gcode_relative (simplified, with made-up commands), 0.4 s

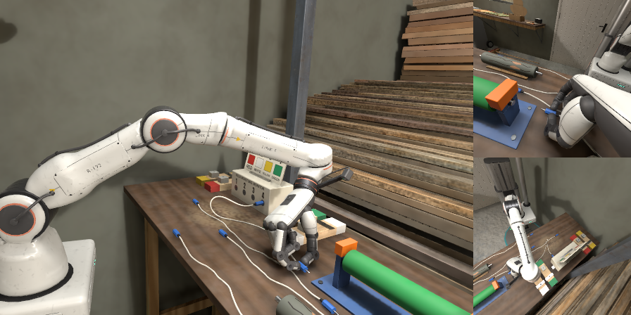R 660 -206 7, 8 -40 -91, -98 -18 0, 0, tips 24 51 154, 26 80 156, 10 63 90, -14 59 81, -31 59 73. Base. Camera 266 -809 443, 33 91 -24, 94 -33 5

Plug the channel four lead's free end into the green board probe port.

G91 G1 X-26.6 Y49.4 Z30.5 A17.6 B-1.0 C-7.2 S0.0
M100 (thumb) 0.3 -3.9 1.9
M100 (index) -0.2 2.5 1.7
M100 (middle) 0.0 0.9 -0.4
M100 (ring) -0.7 2.1 -1.1
